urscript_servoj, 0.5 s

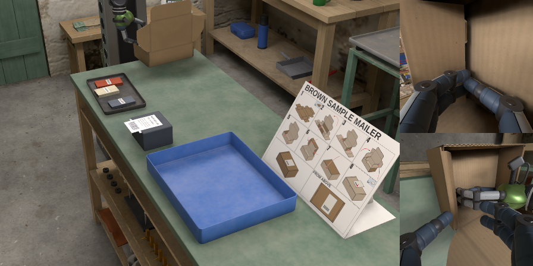R joints -1 9 98 -4 -98 -91, 550 -137 973, 11 59 -80, -11 80 58, 37, tips 0 -28 145, 12 27 146, -12 27 147. L joints -22 20 64 4 -78 -69, 564 -77 875, 5 -72 -70, 5 70 -72, 0, tips 0 5 144, 12 -3 146, -12 -3 146. Torso joints 753. Base. Camera 2642 -863 1878, -76 37 -54, 44 90 0
servoj([-0.0201, 0.1579, 1.7075, -0.0656, -1.7083, -1.5877]) # right
rq_move(180) # right
set_thumb([0.000, -0.028, 0.145]) # right
set_index([0.012, 0.027, 0.146]) # right
set_middle([-0.012, 0.027, 0.147]) # right
servoj([-0.3804, 0.3537, 1.1114, 0.0691, -1.3601, -1.2010]) # left
rq_move(255) # left
set_thumb([0.000, 0.005, 0.144]) # left
set_index([0.012, -0.003, 0.146]) # left
set_middle([-0.012, -0.003, 0.146]) # left
set_torso([0.753])
set_base([0.000, 0.000, 0.0000])

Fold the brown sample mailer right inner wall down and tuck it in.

servoj([0.1591, 0.2504, 1.4025, 0.1111, -1.5939, -1.7371]) # right
rq_move(175) # right
set_thumb([0.000, -0.029, 0.145]) # right
servoj([-0.3808, 0.3528, 1.1125, 0.0692, -1.3605, -1.2010]) # left
